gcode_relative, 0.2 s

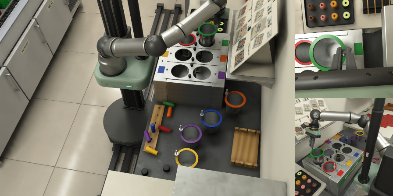R -158 566 334, -41 -1 -91, 0 100 -1, 7. Base. Camera 1207 606 1501, -56 -21 -80, -21 97 -11

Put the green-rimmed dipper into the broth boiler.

G91 G1 X-0.1 Y-0.2 Z-29.6 A0.0 B0.0 C0.0 S0.2
